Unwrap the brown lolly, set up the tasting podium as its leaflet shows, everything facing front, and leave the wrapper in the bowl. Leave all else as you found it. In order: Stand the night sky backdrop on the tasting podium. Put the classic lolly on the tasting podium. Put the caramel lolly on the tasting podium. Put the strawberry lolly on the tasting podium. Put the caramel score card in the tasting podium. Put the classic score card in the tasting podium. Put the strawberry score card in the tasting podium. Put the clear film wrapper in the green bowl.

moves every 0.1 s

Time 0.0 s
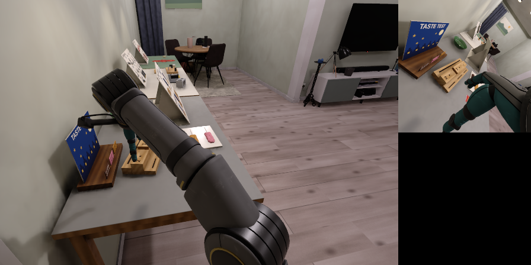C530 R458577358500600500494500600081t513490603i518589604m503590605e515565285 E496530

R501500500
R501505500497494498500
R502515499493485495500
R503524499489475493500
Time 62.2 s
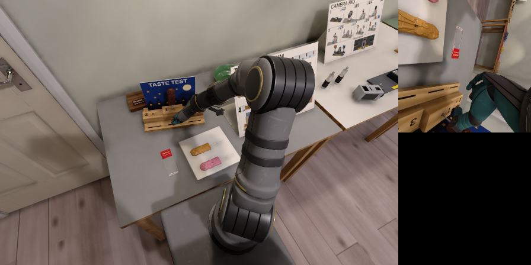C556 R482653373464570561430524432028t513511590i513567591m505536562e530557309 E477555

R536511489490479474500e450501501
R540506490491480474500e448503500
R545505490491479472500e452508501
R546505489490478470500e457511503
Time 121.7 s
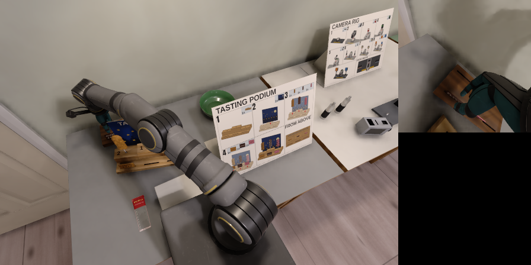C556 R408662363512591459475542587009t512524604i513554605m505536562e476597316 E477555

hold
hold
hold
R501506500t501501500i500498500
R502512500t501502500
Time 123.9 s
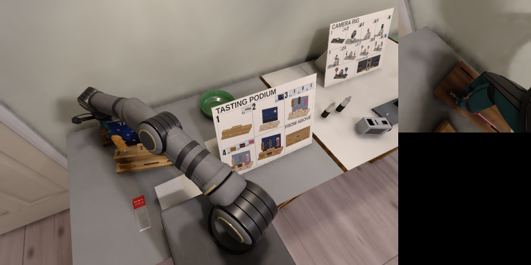C556 R409670363512591460475542587000t513532604i514545605m506536561e476600316 E477555

R500490501m500500497
R500484502m500500497
R500481502
R501480502m500500497
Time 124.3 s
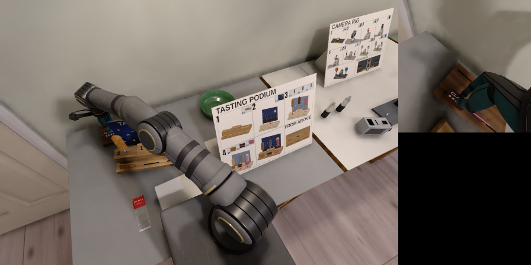C556 R408665364511591460475542587000t513533604i514544605m506537558e476600316 E477555

R501482501
R501488501
Rt500505499m500500498
hold
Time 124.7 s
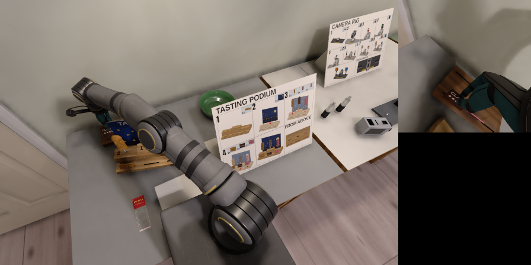C556 R408661364512591460475542587000t513533604i514544605m506537555e476598316 E477555

hold
R501499500
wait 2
R493487485505498497500
R486473469511497494500e495471481
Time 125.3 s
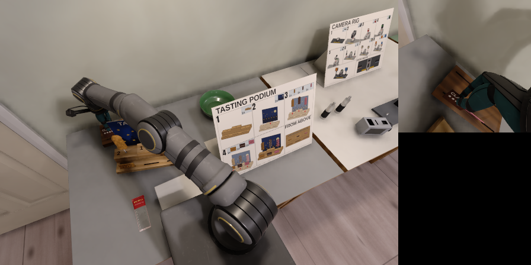C556 R408661363512591460475542587000t513533604i514544605m506537555e476598315 E477555

R485456453518496493500
R492447448521498493500
R505439452520501495500
R517435460517504497500
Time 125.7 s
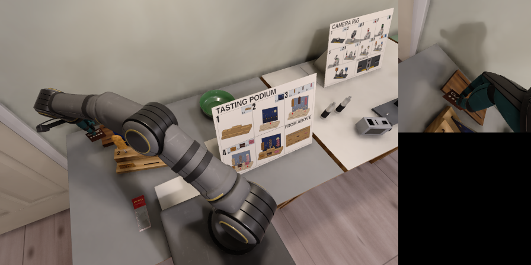C556 R404644347521596482475523594000t513533604i514544605m506537555e476578303 E477555

R527432469514506499500
R534435474511508500500
R539451478509508501500
R544474480507508502500
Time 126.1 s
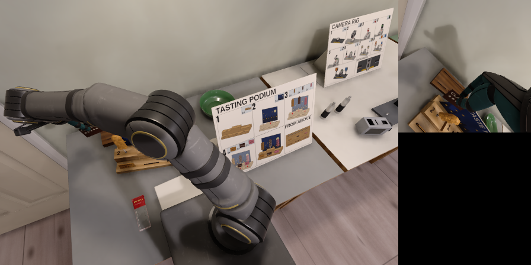C556 R414623338519598495482508598000t513533604i514544605m506537555e487561292 E477555

R548506483507506502500
R551532485506505503500
R552551486505504503500
R552558486503504504500
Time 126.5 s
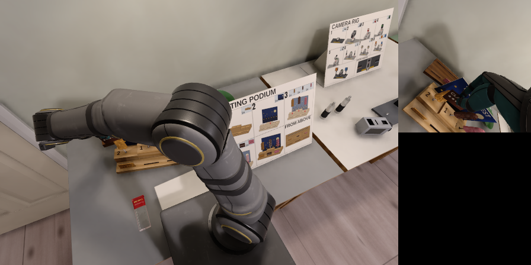C556 R430630332515599503488499599000t513533604i514544605m506537555e498552285 E477555

R553560485502504504500
R551559486501504505500
R543555491500504504500
R533550498500503503500
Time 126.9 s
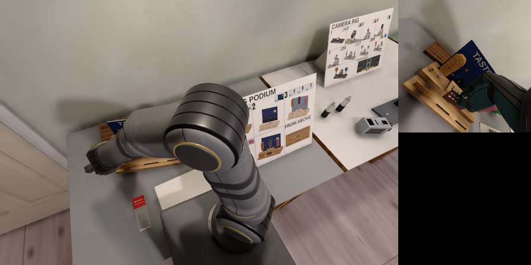C556 R447650327510599504493496600000t513533604i514544605m506537555e502550283 E477555

R519542508499502502500
R509535513
R502525513
R500517509
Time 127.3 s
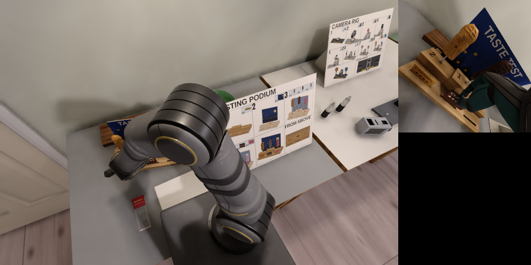C556 R452663330508600503495497600000t513533604i514544605m506537555e495553287 E477555

R500509505
hold
hold
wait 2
R500500501501500500500
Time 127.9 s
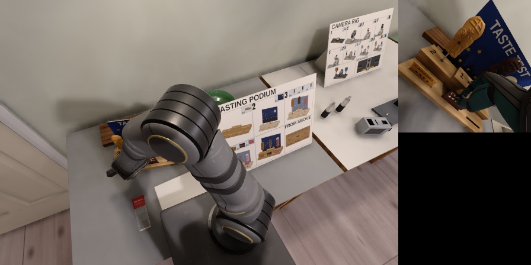C556 R452665331508600503495497600000t513533604i514544605m506537555e494555288 E477555

R501501501502501500500
R501503502502502500500
R502504502502502500500
R502504502502501500500
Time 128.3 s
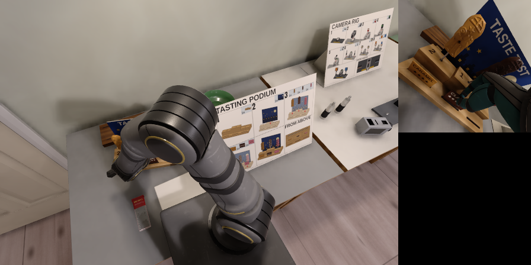C556 R452666332508599505496495600000t513533604i514544605m506537555e492555288 E477555

R502504501
R501503501502500501500
R501502502502500501500
R499502502503500501500
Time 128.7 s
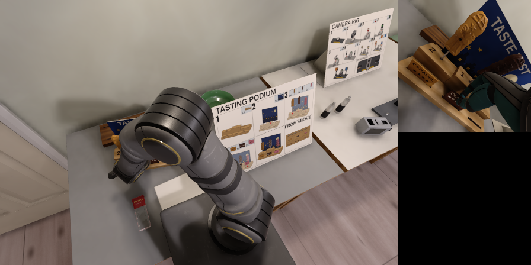C556 R452668332508599508496492600000t513533604i514544605m506537555e491556288 E477555

R498503500503500500500
R498504499503500501500
R500505499502500503500
R503505500501500506500
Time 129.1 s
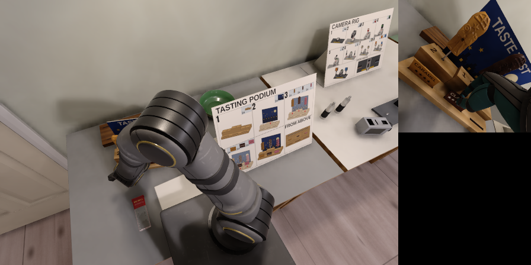C556 R451669332507599511497489599000t513533604i514544605m506537555e489557288 E477555

R504505500500500507500
R504504501500499507500t502505498i501494498m500501499
R504503501499499507500
R503503501499499506500
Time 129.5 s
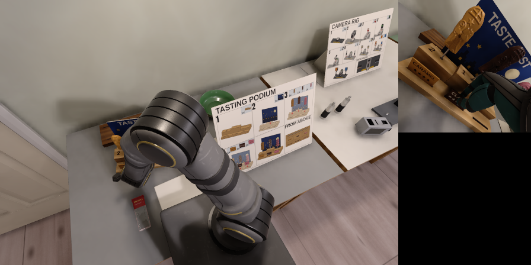C556 R452670332499599511497488599000t512534604i514544605m506537554e490557288 E477555

R502502501499500504500
hold
R500500501500500499500
hold
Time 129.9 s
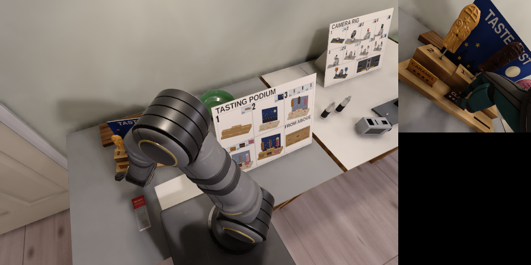C556 R453670332495599511497489599000t513534603i514544605m506538554e490557288 E477555

hold
hold
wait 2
R500500500t501503499i501496498
R500500499t500501500i500499500
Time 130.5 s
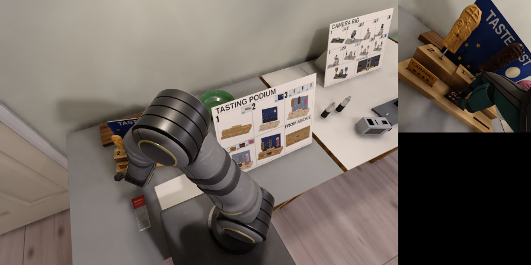C556 R453670332496599511497489599000t513534604i514544605m506538554e490557288 E477555

R500500498t500499500i500501500
R500499498t500499500i500501500
R501495499t500498500i500502500
R501490499t500497500
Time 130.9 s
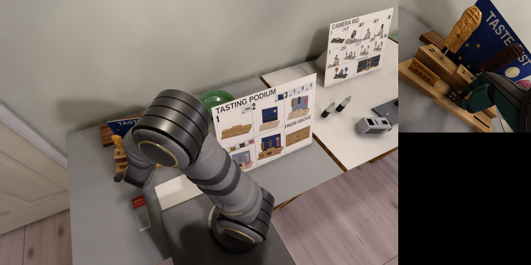C556 R452670331496599511497489599000t513532604i514546606m506538554e490556287 E477555

R502482497t500496500i499504500
R502474495i499505499m500499502
R502466490500501499500i499504500m500498504
R501460488t500498501i499504500m500500503
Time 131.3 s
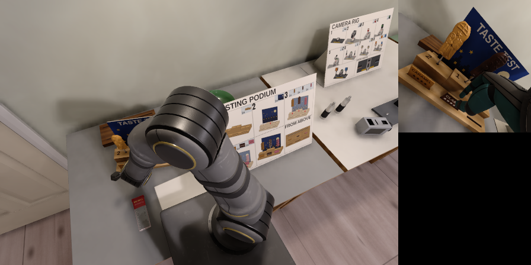C556 R453662329496599511497489599002t512528604i513550605m506537555e497552284 E477555

R490457493500501497500t500496501i499504501m500500506
R478455503499502495500i500503500
R471447513498504493500i500502500
R472438520497505493500
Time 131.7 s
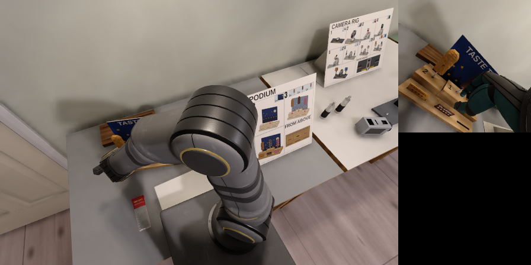C556 R447647329501599511499489599008t512525605i513554606m506536561e504549281 E477555

R475430522495505494500m500500501
R478428525494505495500
R479437531491504495500
R480452540489502494500
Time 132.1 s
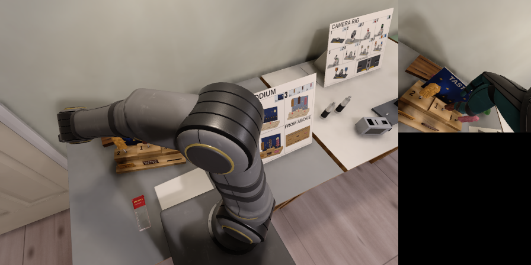C556 R439623337508600503505496600008t512525605i513554606m506536562e505549282 E477555

R481478552485498494500
R481501561483494496500
R480526562483488500500
R479543558483483504500
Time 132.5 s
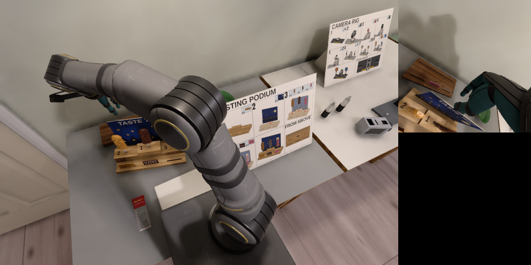C556 R433620355515598485500515599008t512525605i513554606m506536562e494557295 E477555

R480557548485480507500
R483565539485481509500
R488570527486486507500
R493572517486492504500
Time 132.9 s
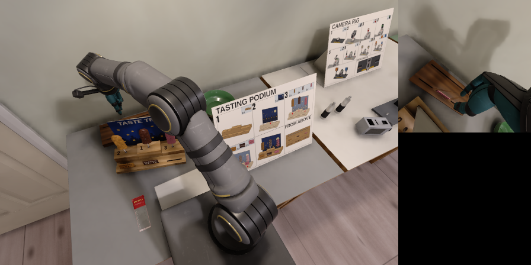C556 R426640368512594469478533592008t512525605i513554606m506536562e489571311 E477555

R497567508489497501500
R499558502492500500500
R501541500
R501527500
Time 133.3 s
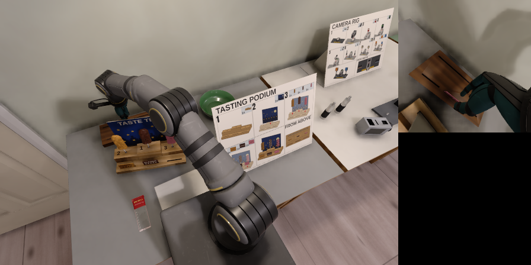C556 R425661370513590459476543587008t512525605i513554606m506536562e485583318 E477555

R501513500
hold
hold
hold
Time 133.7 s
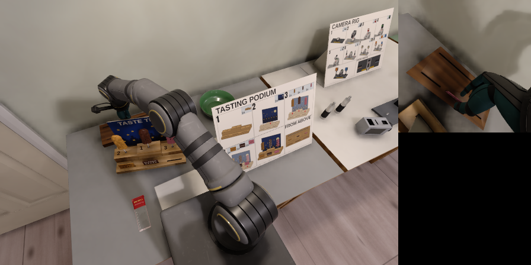C556 R425664370512590459476543587008t512525605i513554606m506536562e485585318 E477555

R502505501500499501500t500502500i500498500
R502511501t500501500
R502515501500499501500
R501513500
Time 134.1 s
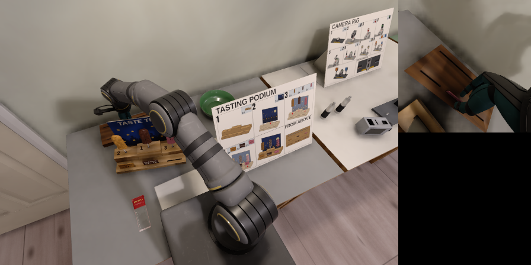C556 R426668370512591459474542587006t512526605i513553606m506536562e485585319 E477555

R501510500
R501507500
hold
hold
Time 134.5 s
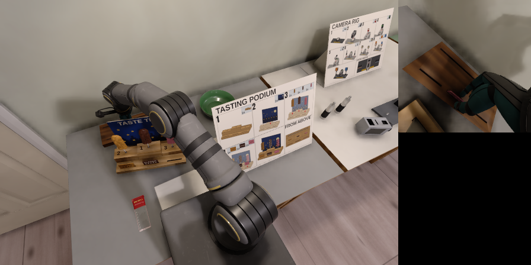C556 R426670370512591459474542587006t512526605i513552606m506536562e485587319 E477555

hold
Rt500506500i500494500
hold
Rt500506500i501494500
Rt500506500i501493500
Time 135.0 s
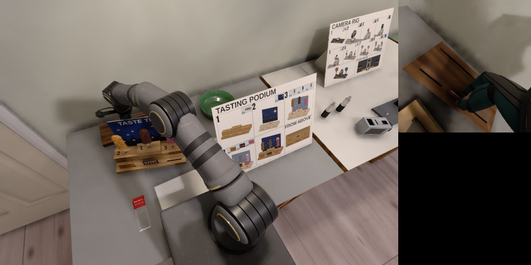C556 R426670370512591459474542587000t513531605i513547606m506536562e485587319 E477555

Rt500506500
Rt500503499i500497499
Rt501505497i501494497m500500499
Rt501508497i501493497m500500497
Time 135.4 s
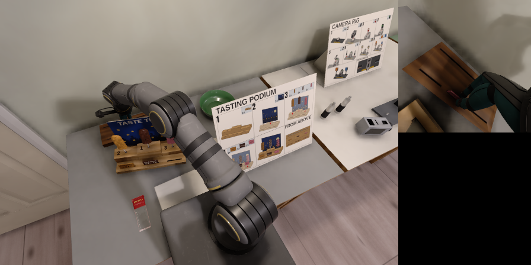C556 R426670370512591459474542587000t512532605i514544606m506536561e485587319 E477555

R501497500t501508497
R501493500i501496498m500500497
R500487501i501496498m500500497
R499482502
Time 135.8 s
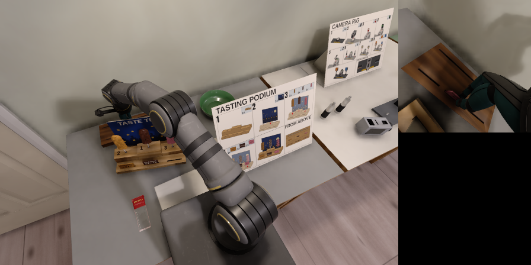C556 R426668370512591459474542587000t512532605i514543605m506537558e485586319 E477555

R499480502
R500480502m500500498
R501485502
R501491502
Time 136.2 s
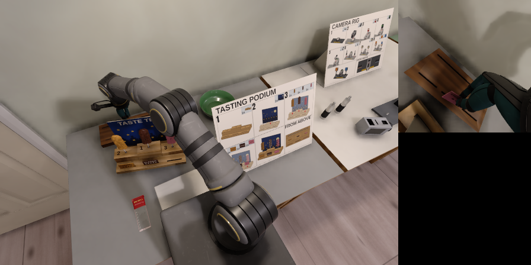C556 R425662371512591459474542587000t512532604i514542605m506537555e485584318 E477555

Rt502507498m500501498
hold
hold
R500480500
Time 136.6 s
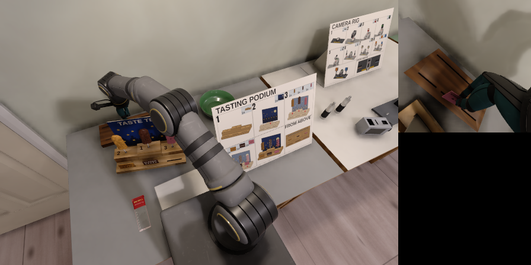C556 R426662371512591459474542587000t512532605i514542605m506538554e485584318 E477555

R500460500501500500500
R501439497504500501500
R504432492507501502500
R508429485512503503500
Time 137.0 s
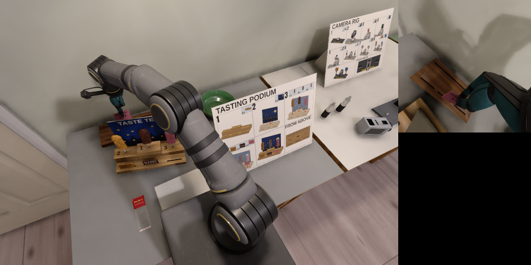C556 R426642370510593464474537589000t512532605i514542605m506538554e488575314 E477555

R511430479517506504500
R514431475521507505500
R515434473521507505500
R516447470518506503500
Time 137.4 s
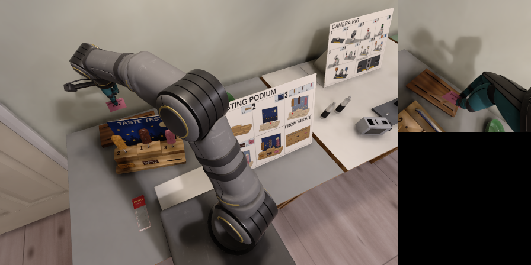C556 R430619362503599487480513597000t512532605i514542605m506538554e497557299 E477555

R517465466513506499500
R519492460507506494500
R521512454503506492500
R524519449503506495500
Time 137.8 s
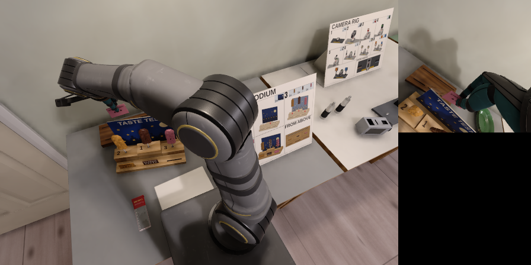C556 R436616348507600496487505599000t512532605i514542605m506538554e504550287 E477555

R525514448506506501500t503508498i500497499
R523505455507505506500
R518500466507504507500
R510498481504503505500
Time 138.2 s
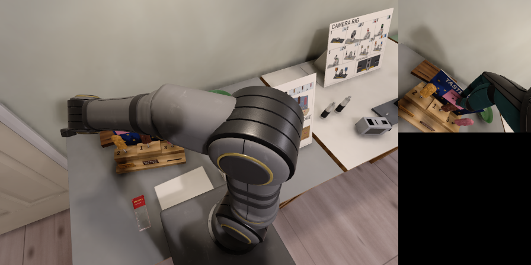C556 R443618334501600504493496600000t513533605i514543605m506538554e514546277 E477555

R505499493502502502500
hold
hold
hold
B499496500
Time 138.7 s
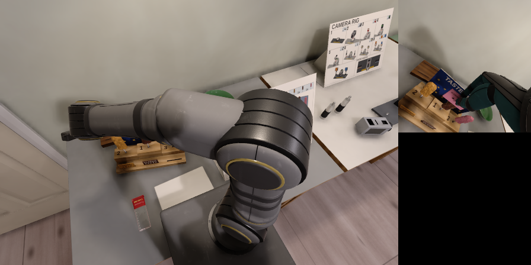C556 R444618333500600505494495600000t513533605i514543605m506538554e516546276 E477555

B496485500
B492469500
B488454500
B486447500
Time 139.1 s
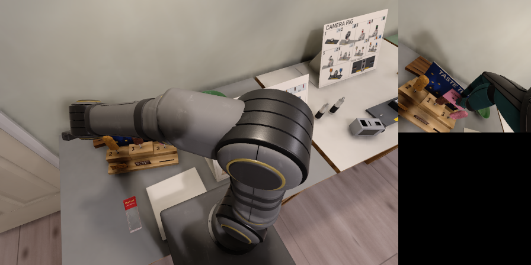C556 R444618333500600505494495600000t513533605i514543606m506538554e517546276 E477555

B486447500
B488454500
R498500500 B491466500
B495483500
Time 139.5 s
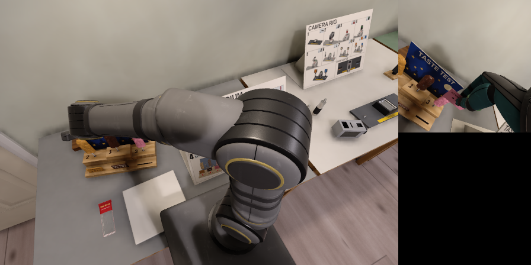C556 R443618332500600505494495600000t513533605i514543606m506538554e515546276 E477555

hold
hold
hold
hold
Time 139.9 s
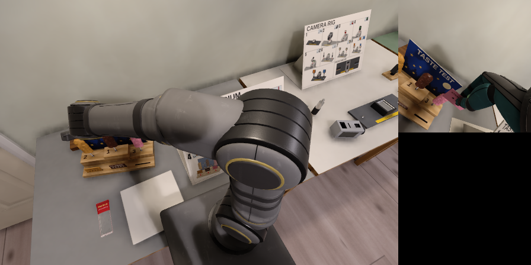C556 R444618333500600505494495600000t513533605i514543606m506538554e516546276 E477555

R495516499499501499500
R488534497499502498500
R485553491498503496500
R490560485497504496500
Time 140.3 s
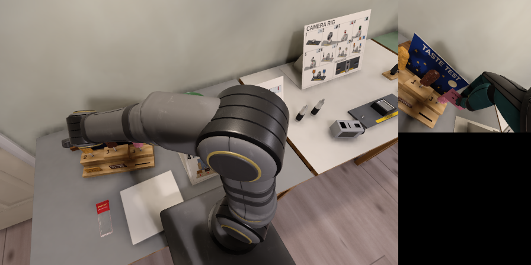C556 R441627331503600504496496600000t513533605i514543606m506538554e510547279 E477555

R502562483496505495500
R511561485495506495500
R512558495496506495500
R508555504496506496500
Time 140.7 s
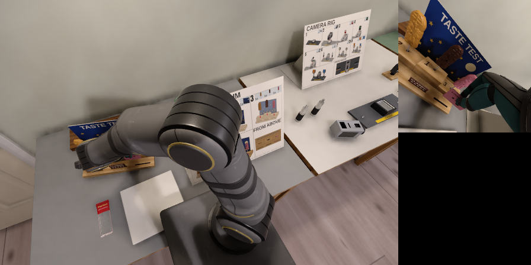C556 R442648326509600498502501600000t513533605i514543606m506538554e499551284 E477555

R502547513498504498500t501507497i501496498
R499538516
R499526514
R499517510
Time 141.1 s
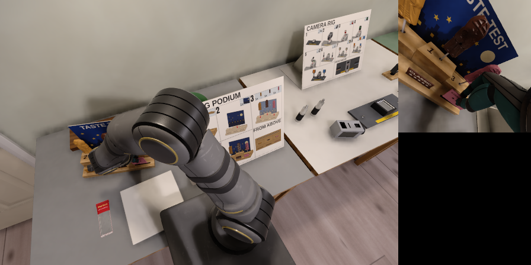C556 R443663330511599496506503600000t513533604i514543605m506538554e489558289 E477555

hold
R500503502
hold
hold
hold
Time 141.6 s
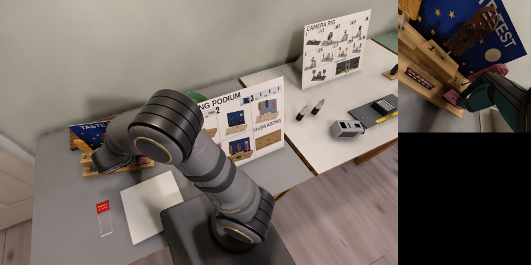C556 R442665331511599496506503600000t513533604i514543605m506538554e488559290 E477555

R502500501501498500500
R504500501501495501500
R505500501502492501500
R505500501502492501500
